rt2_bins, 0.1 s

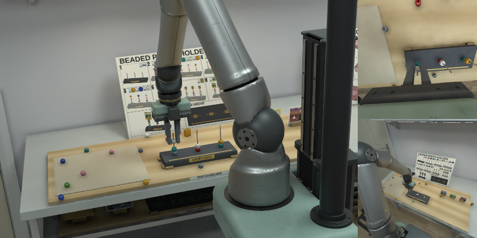R 169 -378 87, 0 1 -100, -100 -3 0, 15. Base. Camera 416 990 682, -18 -92 -36, -97 22 -6

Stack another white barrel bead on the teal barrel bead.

0 128 128 125 128 128 128 231 128 128 128
